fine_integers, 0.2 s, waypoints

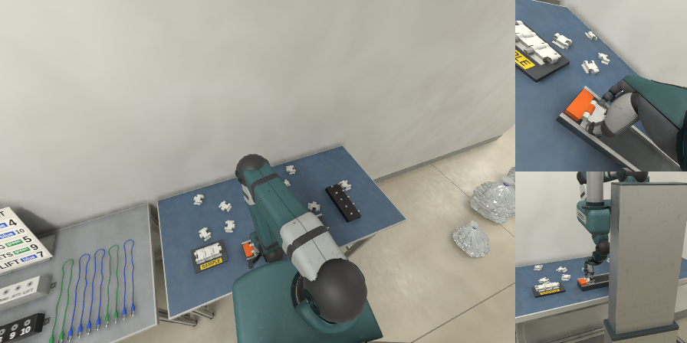R 345 108 912, -1 7 -100, 98 20 0, 28, tips 15 17 124, 15 75 125, 6 44 63. Base. Camera 14 159 1924, 60 -12 -79, -19 -98 0
34537,10776,91189,-19521,-23865,-726,2768,1512,1693,12435,1531,7475,12536,631,4447,6331,0,0,0

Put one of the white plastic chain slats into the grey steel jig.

35269,11312,93472,-19724,-23484,-1059,3398,1518,1396,12435,1528,8089,12540,631,4385,7006,1,0,0
